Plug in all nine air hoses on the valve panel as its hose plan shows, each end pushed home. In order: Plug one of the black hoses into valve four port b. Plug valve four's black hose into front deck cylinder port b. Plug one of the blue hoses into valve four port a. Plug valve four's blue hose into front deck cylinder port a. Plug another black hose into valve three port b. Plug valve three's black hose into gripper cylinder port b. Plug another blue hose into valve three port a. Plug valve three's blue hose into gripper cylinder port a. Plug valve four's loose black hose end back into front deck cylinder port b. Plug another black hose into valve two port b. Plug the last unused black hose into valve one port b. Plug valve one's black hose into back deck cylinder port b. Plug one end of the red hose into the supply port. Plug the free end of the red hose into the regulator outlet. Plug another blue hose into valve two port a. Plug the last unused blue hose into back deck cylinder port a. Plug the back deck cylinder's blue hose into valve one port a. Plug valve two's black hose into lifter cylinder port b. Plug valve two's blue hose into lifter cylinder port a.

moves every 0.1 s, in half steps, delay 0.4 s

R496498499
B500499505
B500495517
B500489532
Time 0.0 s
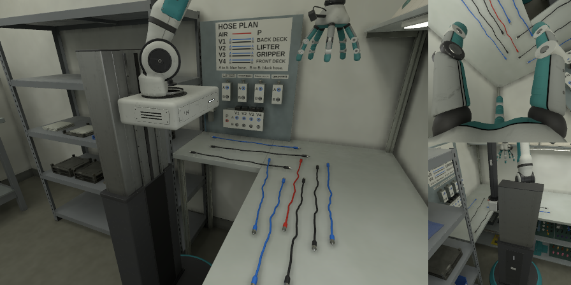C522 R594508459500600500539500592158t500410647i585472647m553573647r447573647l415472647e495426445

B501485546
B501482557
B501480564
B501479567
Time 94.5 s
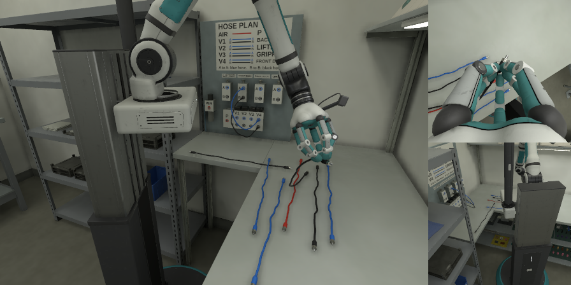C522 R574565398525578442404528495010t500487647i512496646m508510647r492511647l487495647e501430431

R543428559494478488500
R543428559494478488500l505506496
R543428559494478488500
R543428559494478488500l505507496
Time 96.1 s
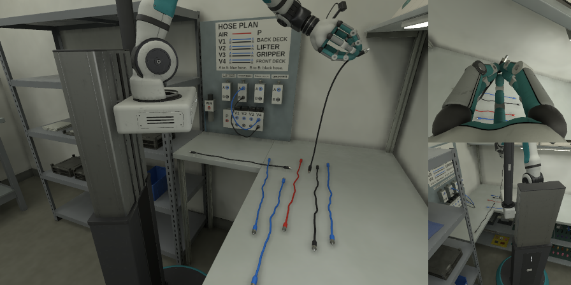C522 R614502457580549464442546433010t500487647i512496647m508510647r492511647l487495647e483423441

R429552552478476513500
R427558545476476515500
R426560542476476515500
R425560541478476513500i499500500l506509496
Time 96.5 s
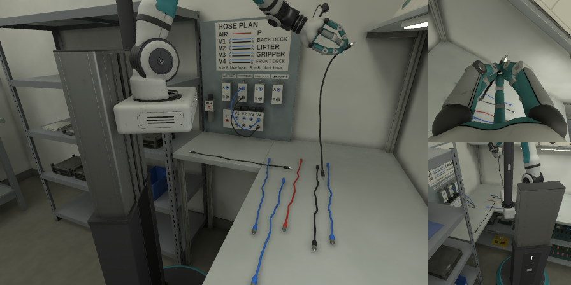C522 R608502475584546473455533417010t500487647i512496647m508510647r492511647l487495647e480423443

R426560540476476512500
R427560541476476512500r500490495l506509495
R429560542478476513500i499500500
R430558540477474510500i499500500
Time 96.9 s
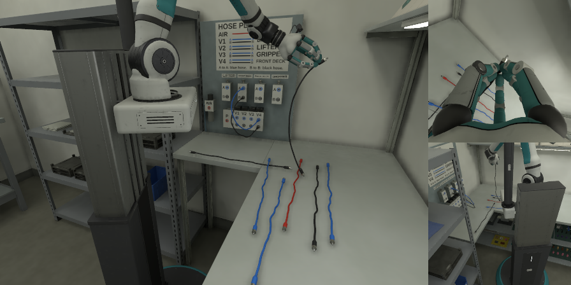C522 R592516486584551480470512405010t500487647i512496646m508510647r492511647l488495647e477422446

R431556539476474509500i500500499
R431554539477474510500i500500499
R433556537478474509500
R434556538477474508500r500489495l505509496
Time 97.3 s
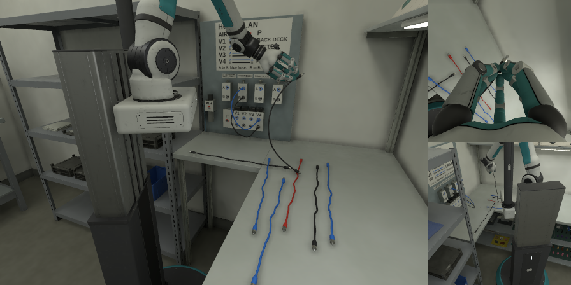C522 R575530496583554486488492401010t500487647i512496647m508510647r493511647l488496647e477424451

R434556538477472508500i499500501
R434554538478472506500
R434554538476472505500
R434554538476472505500
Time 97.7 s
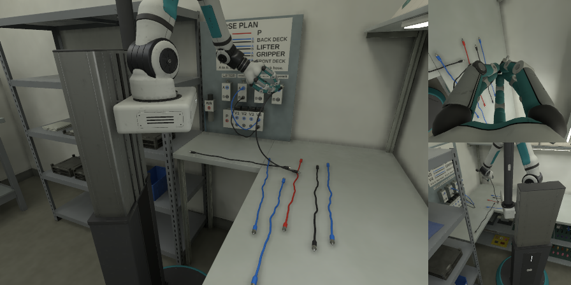C522 R560543505582557492509473404010t500487647i513496646m508510647r493511647l488496646e476426459

R435554537478472503500r500488495
R435554537479472502500i499501499
R433556537479470502500
R431556539479470502500l504509496
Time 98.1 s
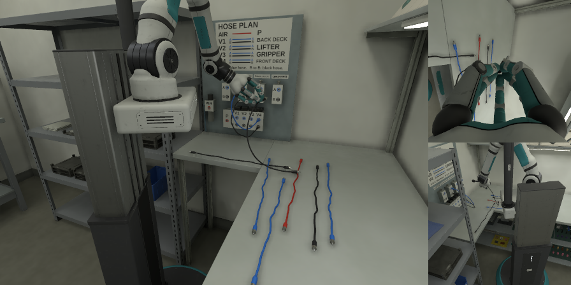C522 R545555514581559498530457415010t500487647i512496647m508510647r492511647l488496646e474431470

R432556541479470502500
R433558543480470500500
R439558545483472500500r500487494
R449556545484474498500
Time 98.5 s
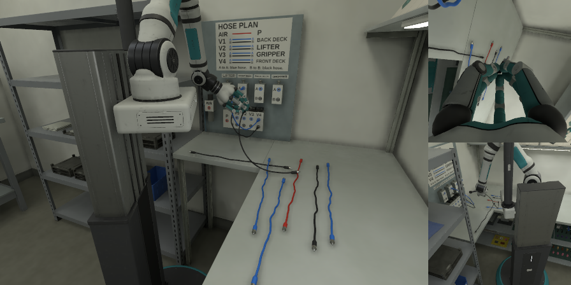C522 R530568523580560506547444432010t500487647i512496647m507510647r492511647l488496647e470438482

R463548540488480496500
R476536532492486497500r501487494
R489522522496490499500i500500499
R497508508l504510496
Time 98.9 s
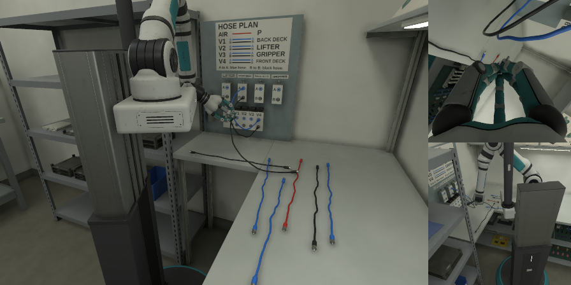C522 R518580532578561513558435451010t500487647i512496647m507510647r492511647l488496646e464445491

Rr501487493
hold
hold
Ri499501500
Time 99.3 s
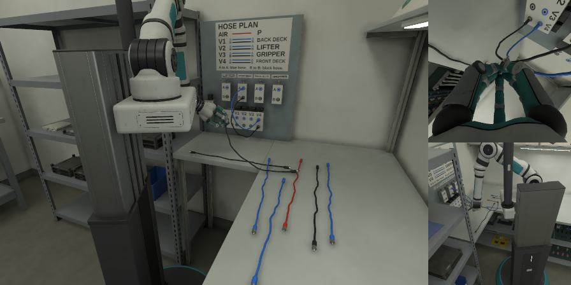C522 R511589540578560518562430463010t500487647i512496646m507510647r492511647l488496646e461454498

hold
R502498497
Rr502486493
hold
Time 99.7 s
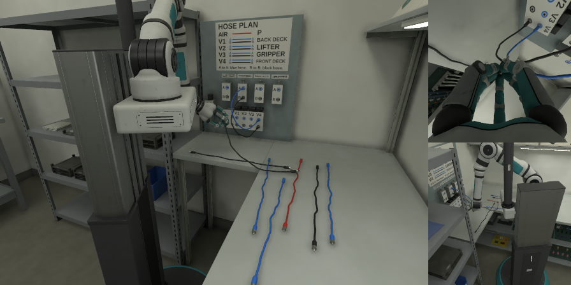C522 R511589540578560518562430463010t500487647i513496646m507510647r492511647l488496646e461454498

hold
R499512514498496499500
R504528535497494498500i499500500l503510497
R525538556499494494500
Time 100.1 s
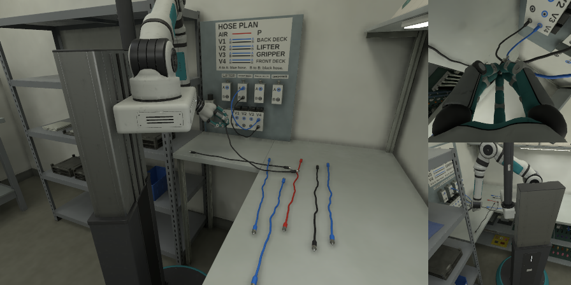C522 R512589540578560518562431463010t500487647i512496646m507510647r492511647l488496646e461454498

R549540569500496493500l503511497
R564536568503502492500
R574528565508504493500
R577526560510504493500r502485492
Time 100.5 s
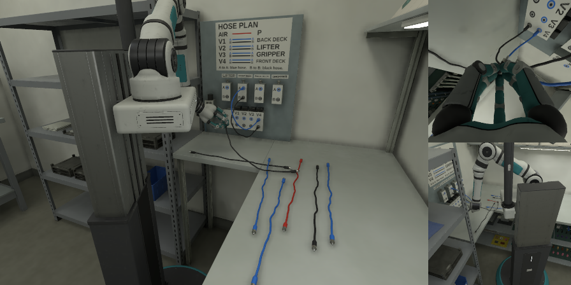C522 R512593546578559519562429466010t500487647i512496647m507510647r492511647l488496646e462461503

R577528554513506492500r503485492
R571528548516508495500
R565526541519508494500
R550520530516506495500
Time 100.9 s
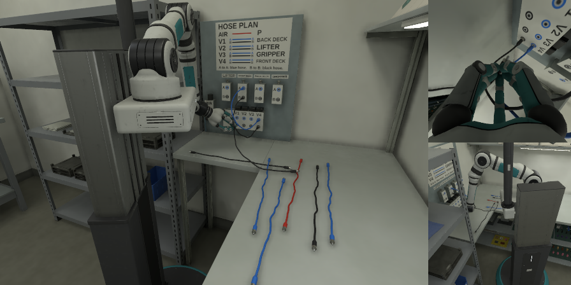C522 R527601562582554520557427463010t500487647i512496647m507510647r492511647l488496647e471475509

R534512521510504497500
R518504516506502499500
R510500510503500500500r503484491
R504498505
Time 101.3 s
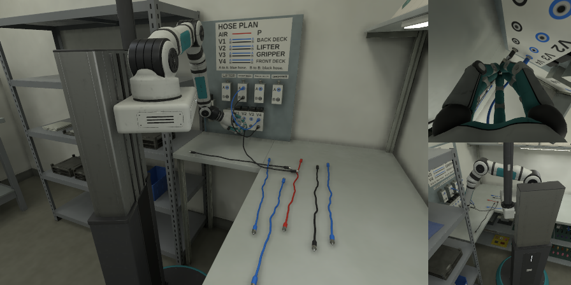C522 R542607572585548520551430451010t500487647i512496647m507510647r492511647l488496647e478489511

R502498501
hold
Ri499501499
hold
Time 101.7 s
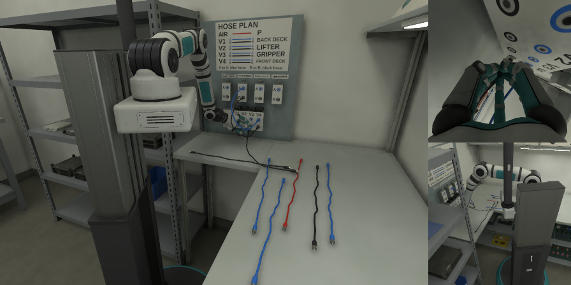C522 R546609576586546521550431447010t500487647i512496647m507510647r492511647l488496647e479492512

R498496499
hold
Rl502511497
hold
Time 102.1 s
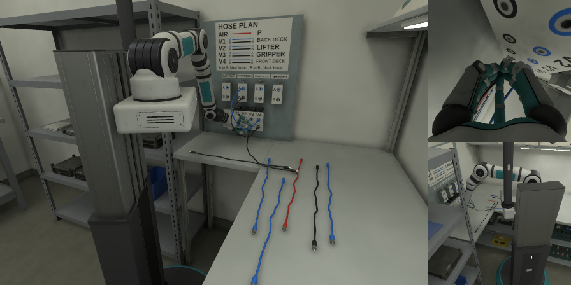C522 R547609576586546521550431448010t500487647i512496647m507510647r492511647l488496647e479492512

R497496498r504483491
Rr504483490l502511496
hold
Ri499500500
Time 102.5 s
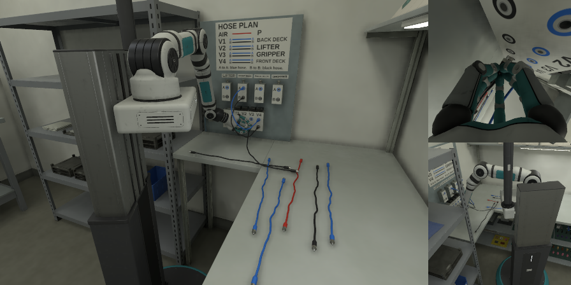C522 R547609577586546521550431448010t500487647i512496646m507510647r492511647l488496647e479492512

hold
hold
hold
R500498503497500500500l502512497
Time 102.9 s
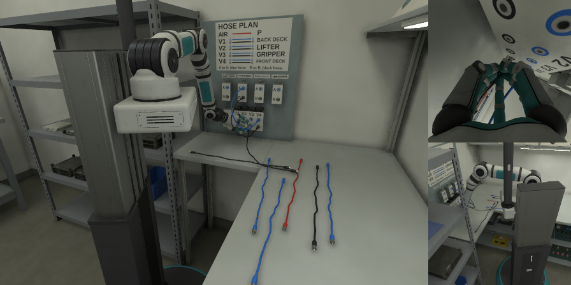C522 R546608576586546521550431448010t500487647i512496646m507510647r492510647l488495646e479492512

R501498508496502502500
R502498507496502502500l501513497
R502498504
R500498503
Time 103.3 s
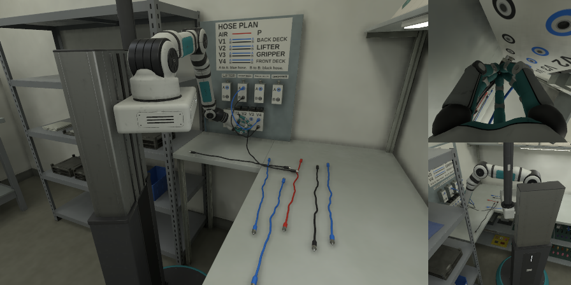C522 R546608577586547521550431448010t500487647i512496647m507510647r492510647l488495646e479492512

R500498503i500500499
R502496504
R504496505501498498500
R502496501508488496500i500500501
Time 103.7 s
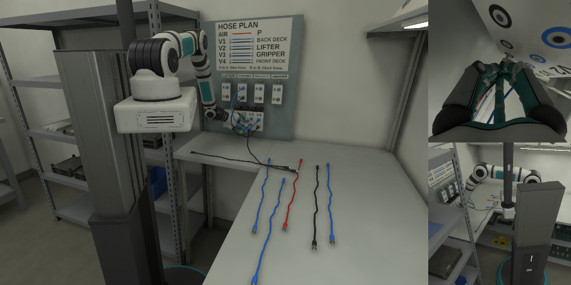C522 R547608579586548519550430449010t500487647i512496647m507510647r492510647l488495646e479493512

R500496497515476494500l502513497
R500496497519470492500r506483489l503513497
R500496497519468492500
R500496497519468492500r506483490l505512496
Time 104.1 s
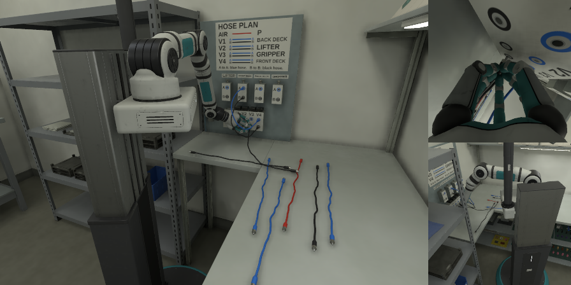C522 R547608579586546523551430449010t500487647i512496646m507510647r491511647l487496647e479493512

R498496499522468491500r506484490
R500498500522468491500r507484490l507511495
R502498501519468492500
R503496502519468492500l508511495
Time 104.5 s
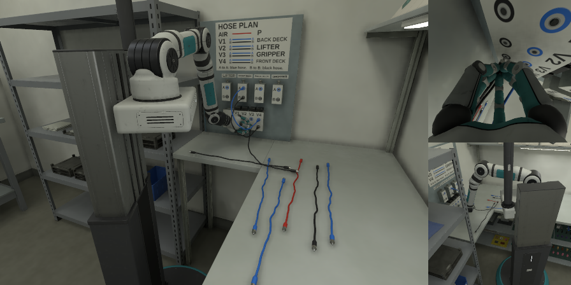C522 R547608578580537547558434453010t500487647i512496647m507510647r491510646l485497648e484491510

R502494504520470490500l508511494
R501494508515480494500l508510494
Ri500500499r499499500l505503496
Rr494509506l502494500
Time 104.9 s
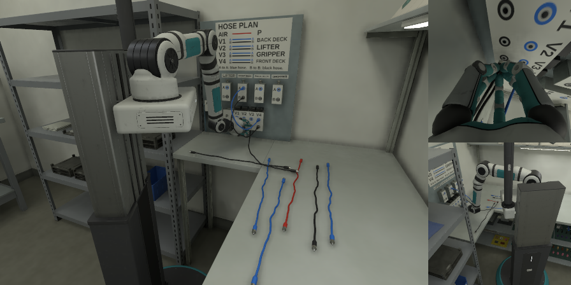C522 R546608577569525568565437458009t500487647i512496647m507510647r492510646l485497648e491495508

R498498493500498500500r494511507l501493500
Rr494511507l501493500
Rr494508506l502497499
Rl502498499
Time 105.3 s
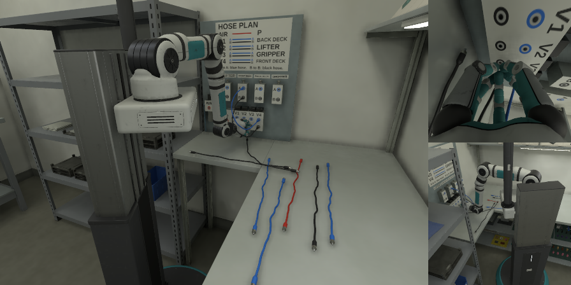C522 R546608579563519575567438460002t500486647i512496647m508511647r499499639l486504646e495498507

R496496495
R496496489
R495498486l501500500
R495498486
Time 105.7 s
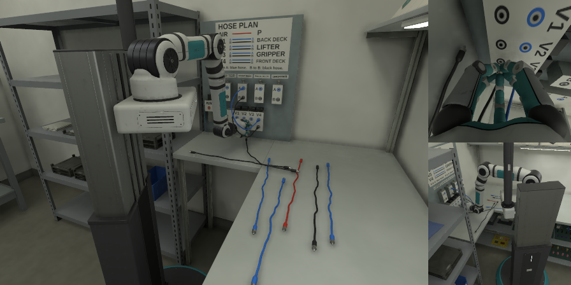C522 R546608579563519575567438460009t500487647i512496646m508511647r494509646l486497647e495497506

R494498488
R496498492
R498498496
R498498496
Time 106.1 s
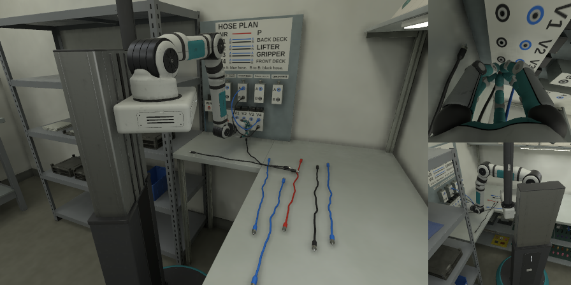C522 R546608577563519575567438460010t500487647i513496646m508511647r492510647l487496646e495497506

hold
hold
hold
R483488490497498500500t500497499i503499500m502502499r498503500l497499500
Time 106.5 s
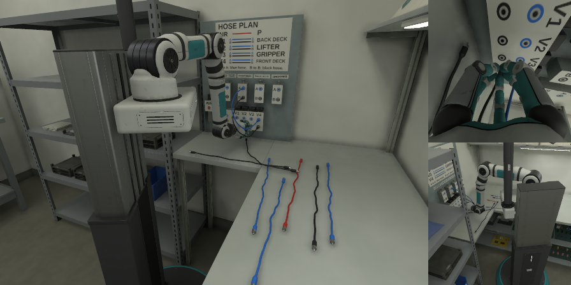C522 R545608575563519575567438460010t500487647i513496646m508511647r492510647l487496647e495497506

R462480481493496502500t500494499i506498500m504505499r496506500l494498500
R439474475491496508500t500491500i509497500m506508500r494508500l491497500
R421474472489496512500t500489500i511497500m507510500r493509500l489497500
R406476472489496514500r495508500l491497500
R398482476491498516500t500495500m503505500
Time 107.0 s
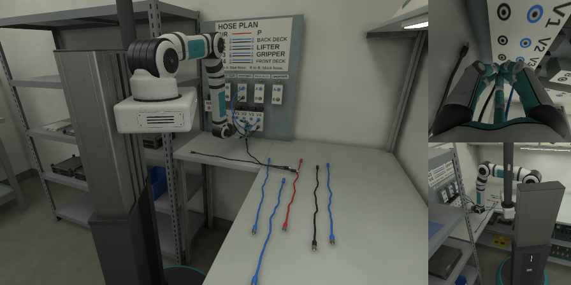C522 R543607574562521576568437462012t500485647i514496646m508511646r492511646l486495646e494493506

R394486478491498516500
R392490474491500516500
R385492460494504515500i501499500r499501500
R385486460496508515500
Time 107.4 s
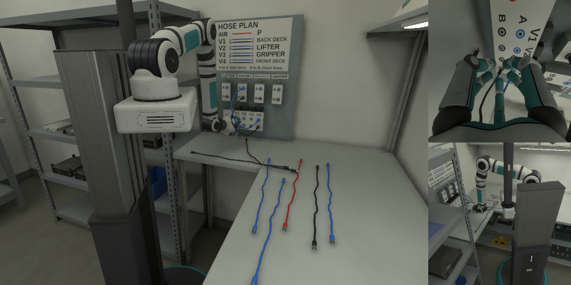C522 R527603569558531576574440468033t500475646i523493646m515520646r486520646l477493646e486482507

R409488462494514518500
R435492454493520520500
R472494447496526519500
R506496445497532518500
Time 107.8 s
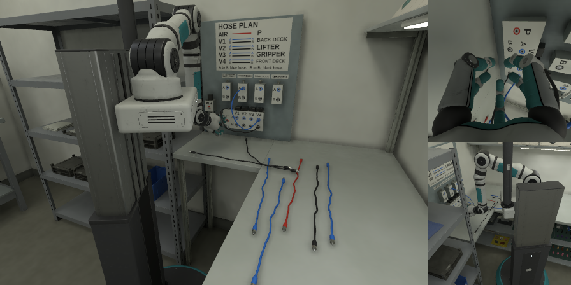C522 R501600563551546573582450474038t500473647i526492646m516522646r484522646l474491646e465469507

R532498447498534516500
R545498449499536514500
R555498449500536513500
R557498453502534511500
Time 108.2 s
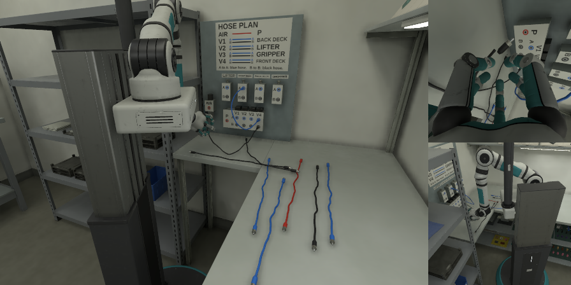C522 R490599551555557562584460462038t500473647i526491646m516522646r484522646l474491646e456461503

R557500453503536510500
R557500453503536510500
R558498456503536510500
R558498456504536508500
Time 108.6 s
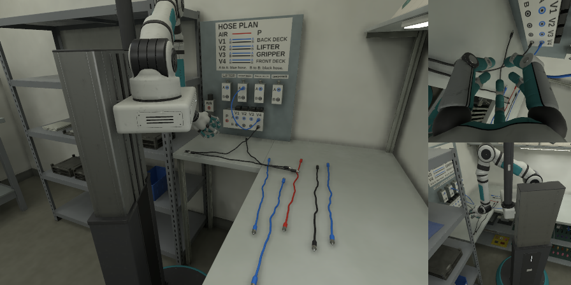C522 R499599541562563548576468443038t500473647i526491646m516522646r484522646l474491646e460458501

R555498456507536508500
R554500458508534509500
R553500459507534508500
R553498459508536506500
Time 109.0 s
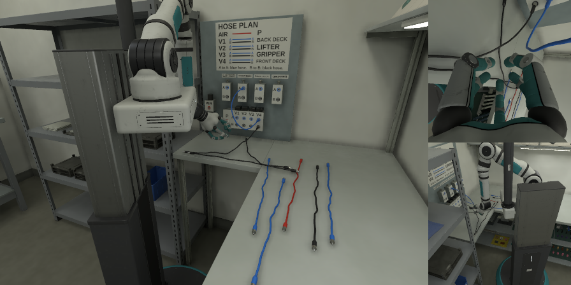C522 R514599530568567529557476422038t500473647i526491646m516522646r484522646l474491646e470456498

R553498459510536507500
R551498458510534507500
R550498460511534506500
R549500461511534506500
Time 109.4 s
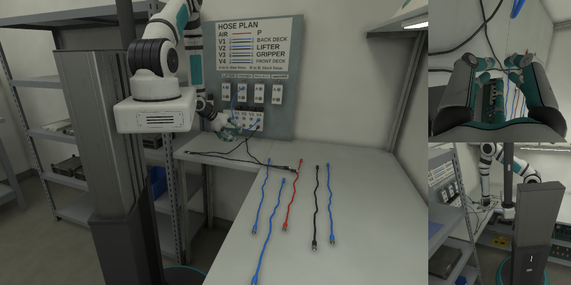C522 R526600521569571514535484408038t500473647i526491646m516522646r484522646l474491646e479455495

R549500461511534506500
R548498459512534504500
R550498460513536502500
R549498461512534504500
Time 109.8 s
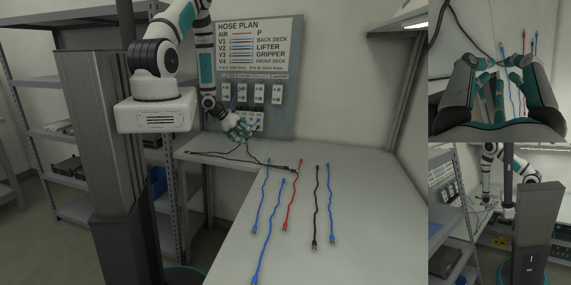C522 R538600512568574502510493401038t500473647i526491646m516522646r484522646l474491646e488454491

R547498460512534504500
R546498462513534502500
R547498460514534501500
R547498463514532501500
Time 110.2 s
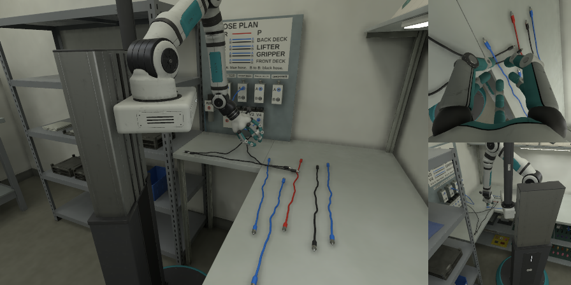C522 R550600503564577491483502401038t500473647i526491646m516522646r484522646l474491646e496453486

R539498467512526501500
R530498473510522500500
R519498482508516499500
R511498488506510499500
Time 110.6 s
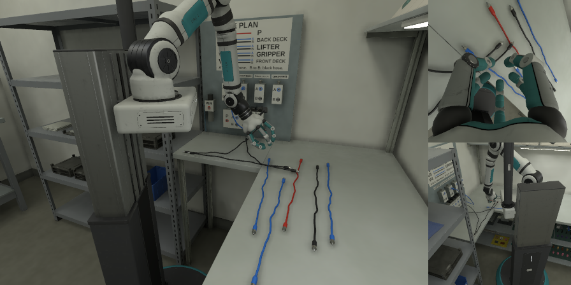C522 R561600495559579483458512410038t500473647i526491646m516522646r484522646l474491646e504454480

R506498492
R502498494500502500500
hold
hold
